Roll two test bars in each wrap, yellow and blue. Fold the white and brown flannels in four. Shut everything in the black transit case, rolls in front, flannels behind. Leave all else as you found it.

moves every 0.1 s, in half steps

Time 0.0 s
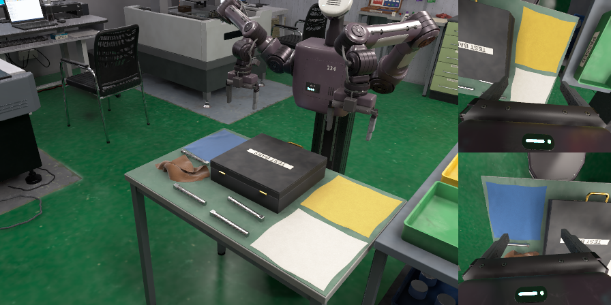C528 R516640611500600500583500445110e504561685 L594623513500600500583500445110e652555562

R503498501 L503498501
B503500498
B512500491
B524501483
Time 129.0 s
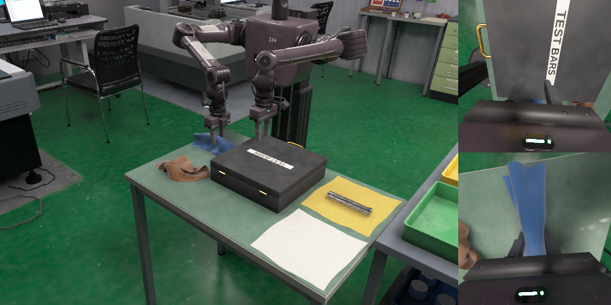C528 R492685615500600500569500572039e455585672 L536660580500600500433500426040e606569576

R504480505e504484499
R504480505
R502482506
R502482506
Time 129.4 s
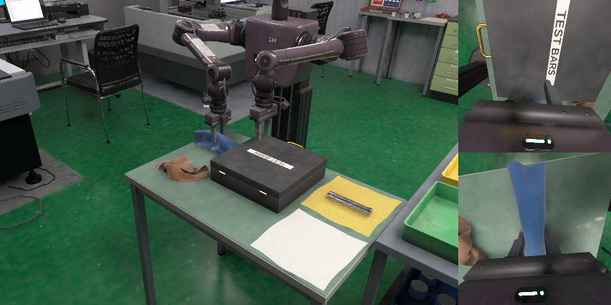C528 R492682616500600500569500572039e455582673 L536660580500600500433500426040e606569576

R502484506
R504488505
R504490505
R505492509
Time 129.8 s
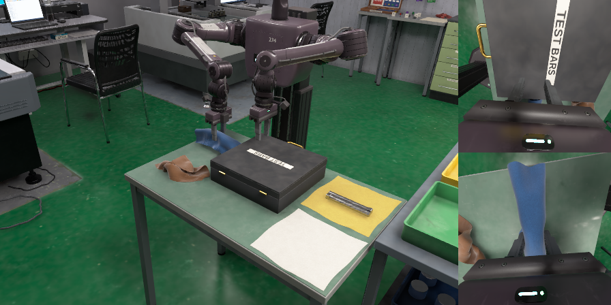C528 R493680617500600500569500572039e455581673 L536660580500600500433500426040e606569576

R508492512
R512492517502500499500
R515492520
R521494525501498497500
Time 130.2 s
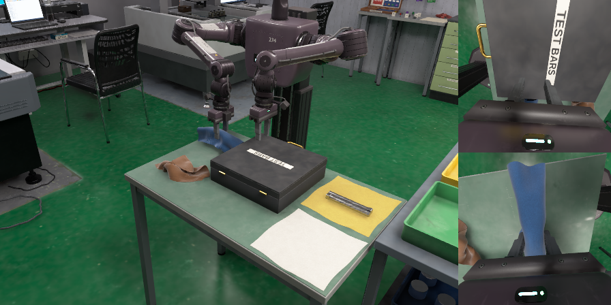C528 R496680620500600501569499572039e455581674 L536660580500600500433500426040e606569576

R524494528
R527494531501500497500
R529494533503500497500
R530494534503498497500
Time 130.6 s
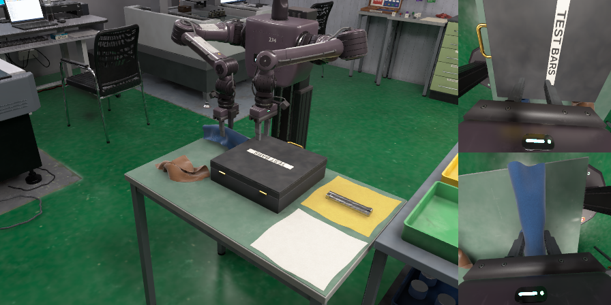C528 R502679626502600502569497573039e454582675 L536660580500600500433500426040e606569576

R531494536
R531494536501498497500
R530494534503498497500e505496496
R527494533e503496497
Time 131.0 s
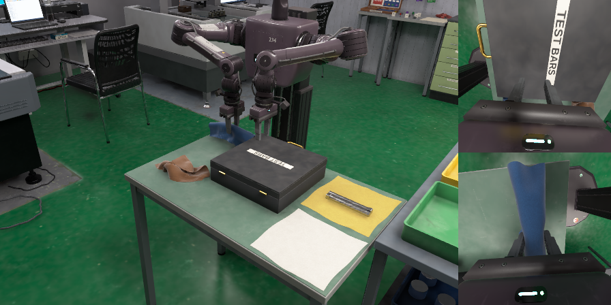C528 R508679634504600504568494574039e454583675 L536660580500600500433500426040e606569576

R527494533502500499500e508492493
R527494531501498497500e509482495
R523494526501498497500e509484495
R520494523e505494496
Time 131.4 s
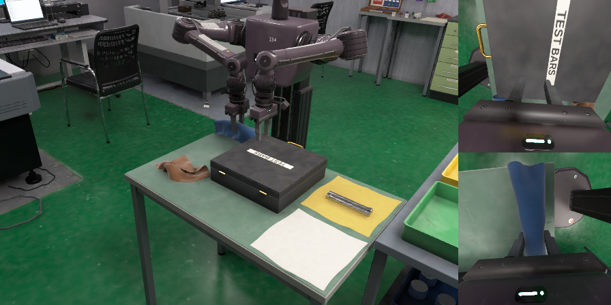C528 R514679639505600506567493574039e455580674 L536660580500600500433500426040e606569576

R517496520501500497500e500500500
R511496515e502504499
R506494511
hold
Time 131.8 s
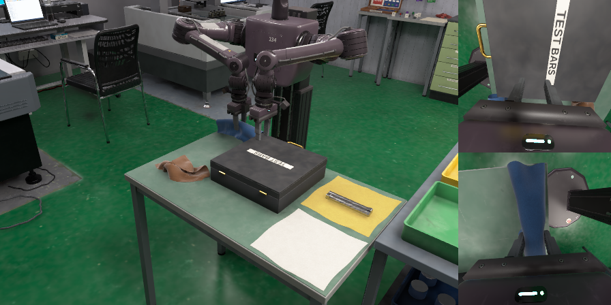C528 R516679642506600506567492574039e455580674 L536660580500600500433500426040e606569576

R501496504
hold
hold
hold
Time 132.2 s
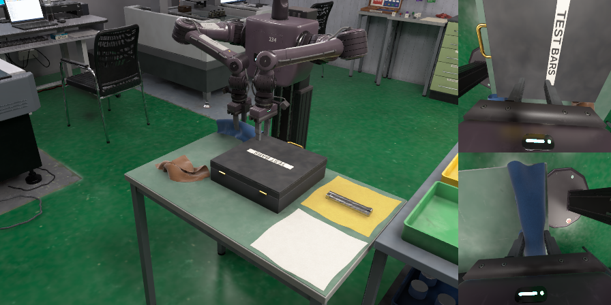C528 R516679642506600506567492574039e455580674 L536660580500600500433500426040e606569576

hold
hold
hold
hold
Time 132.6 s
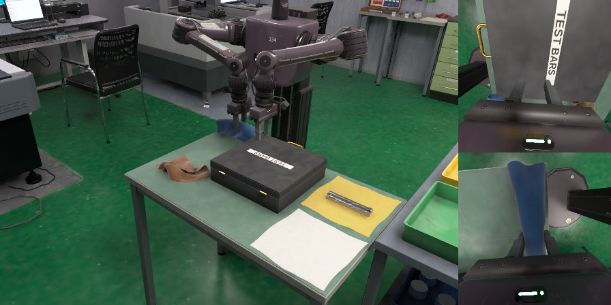C528 R516679642506600506567492574039e455580674 L536660580500600500433500426040e606569576

hold
hold
hold
R501496504503500497500
R504498505506500494500
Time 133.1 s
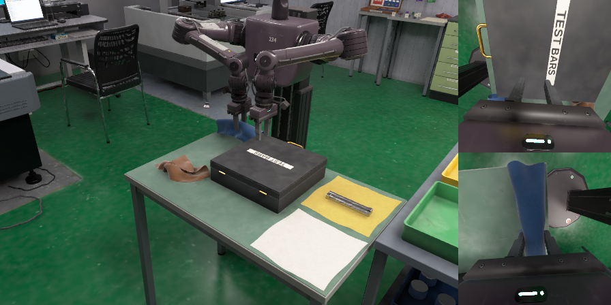C528 R516679642507600507567490574039e455581674 L536660580500600500433500426040e606569576

R504500505508500491500
R502502506510500491500
R502502508510500493500
R502502506508500493500
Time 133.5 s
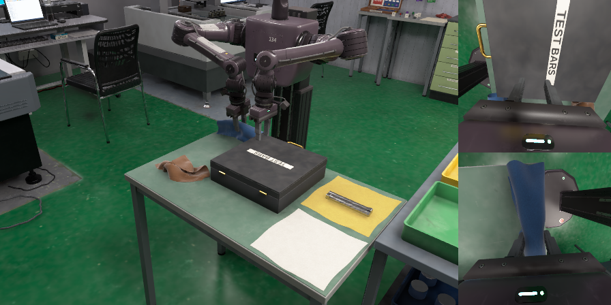C528 R517680643513598514566481573039e454583674 L536660580500600500433500426040e606569576

R501502504506500494500
R501504504504500494500
R501504502
R498502501
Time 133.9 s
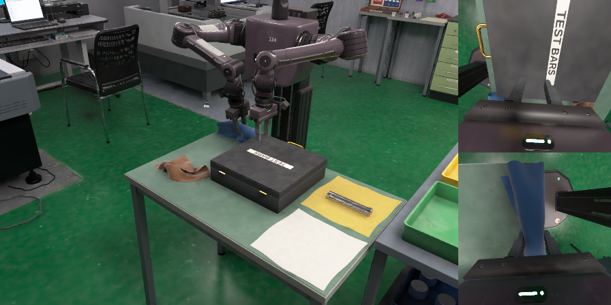C528 R517682643517597518565476572039e454585674 L536660580500600500433500426040e606569576

R495502497
R494502496
R493502492
R491504490
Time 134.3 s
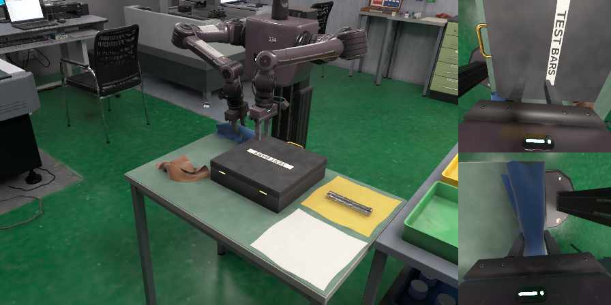C528 R516684642516597518565476572039e454586674 L536660580500600500433500426040e606569576

R489504491499500503500
R489504491e506492494
R487502487
R485502486
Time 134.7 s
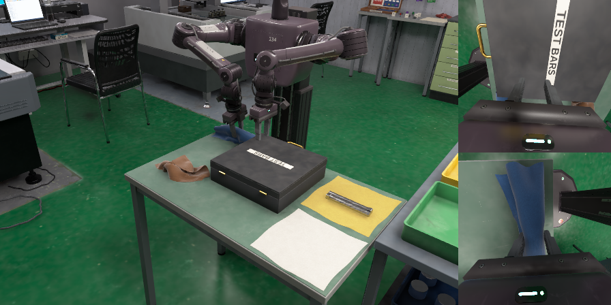C528 R513686639515597517565477572039e455585673 L536660580500600500433500426040e606569576

R486504488498500501500
R486504488
R488502489498500501500
R488502489
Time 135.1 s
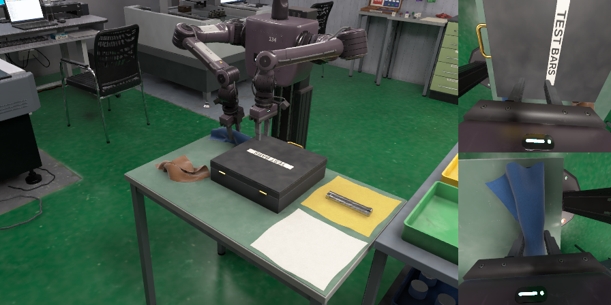C528 R510688635515598516565478572039e455586673 L536660580500600500433500426040e606569576

R491502490498500501500
R491502490497500503500
R491502490
R491502492497500503500
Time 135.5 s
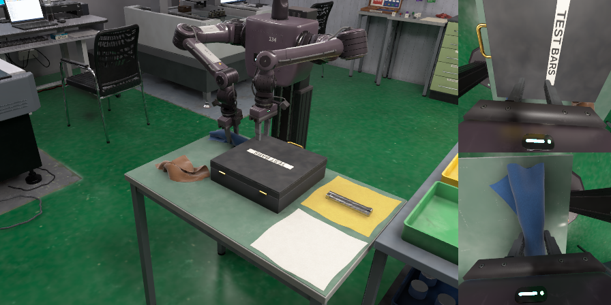C528 R508689633513598515566480573039e456586672 L536660580500600500433500426040e606569576

R491504492493500504500
R489504493492500507500
R489502493492500507500
R491500492492500507500
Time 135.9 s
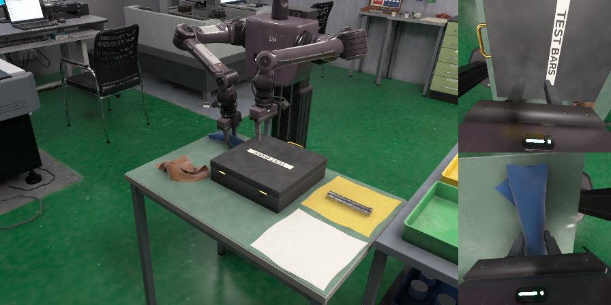C528 R506691631509599510566487574039e456586672 L536660580500600500433500426040e606569576

R494502494492500507500
R494502496494500506500
R495500497493500504500
R495500497493500504500
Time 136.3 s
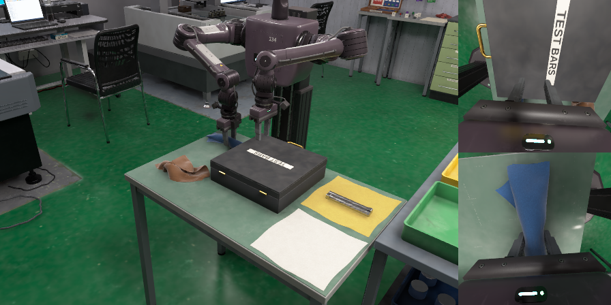C528 R505692629504600504567494574039e456586671 L536660580500600500433500426040e606569576

R495500497494500506500
R497500499496500506500
R498498501497500503500
R498498501496500501500
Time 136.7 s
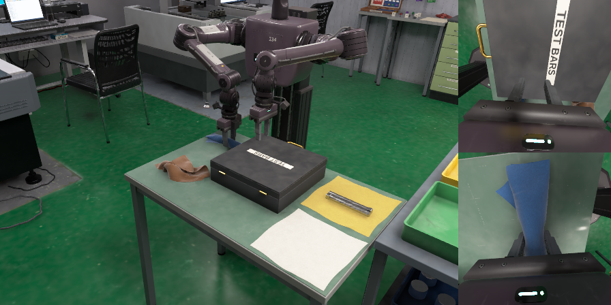C528 R504693628501600501567499574039e457586671 L536660580500600500433500426040e606569576

hold
hold
R499492503502500499500
R499488503505500496500
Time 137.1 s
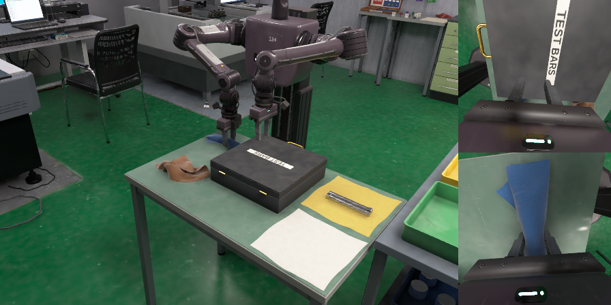C528 R504693628501600500567499574039e456586671 L536660580500600500433500426040e606569576

R500484500504500494500
R500480500504500494500
R497482499503500497500
R495486497504500499500
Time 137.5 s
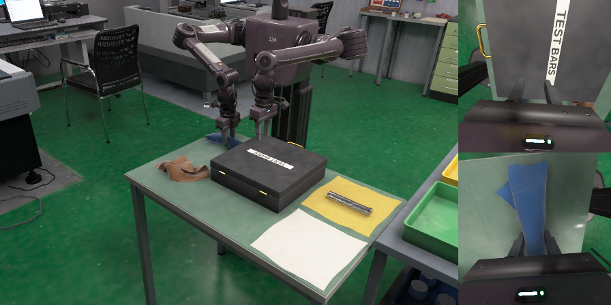C528 R503690628504600504567494574039e456585672 L536660580500600500433500426040e606569576

R495492497502500499500
R494494496
R494494496
R492494494
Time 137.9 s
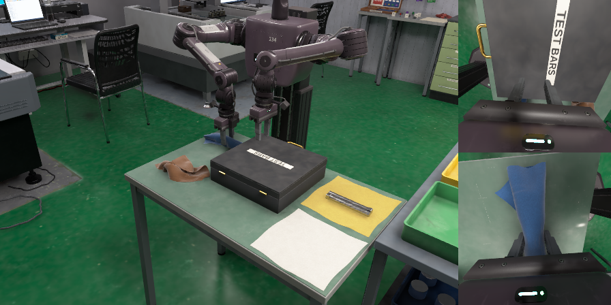C528 R502690626504600505567493574039e456585672 L536660580500600500433500426040e606569576

R491496492
R491496490e503494497
R488496489e503494497
R488494489e503498497
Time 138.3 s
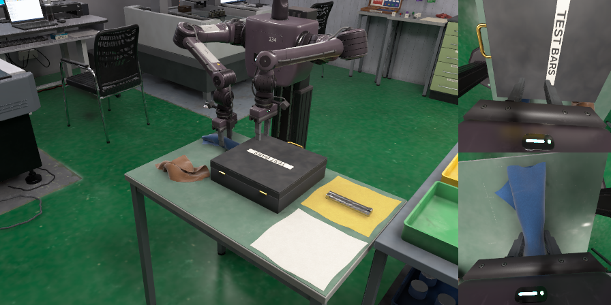C528 R500690624504600505567493574039e457584671 L536660580500600500433500426040e606569576

R491496490e503500497
R489496491e503498497
R488496489
R488496489
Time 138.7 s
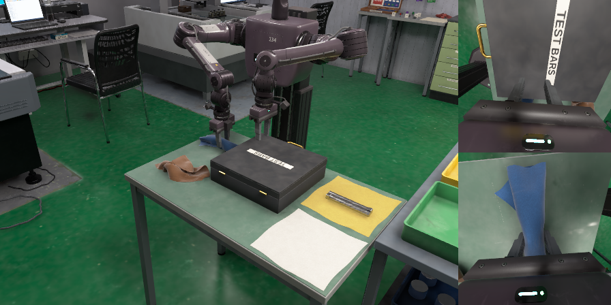C528 R497690621504600505567493574039e457584671 L536660580500600500433500426040e606569576

R491496492
R491496492
R492496494
R492496494
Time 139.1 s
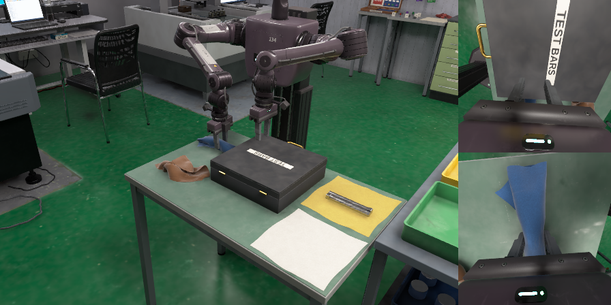C528 R495691619504600505567493574039e458585670 L536660580500600500433500426040e606569576

R494496494498500501500
R494498496497500503500
R494502496495500504500
R494502496493500504500
